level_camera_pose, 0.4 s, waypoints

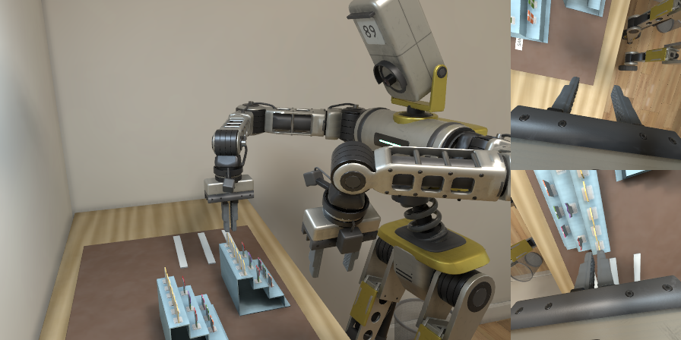R -70 454 1023, 0 100 0, -96 0 -29, 7. L 123 385 695, -6 94 34, 96 -3 26, 52. Base. Camera 605, -1 29 96, 100 2 0
R483613506500600500404500471007 L531596424494594534596497526052 B500500500

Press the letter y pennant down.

R470607526499600500404499471033
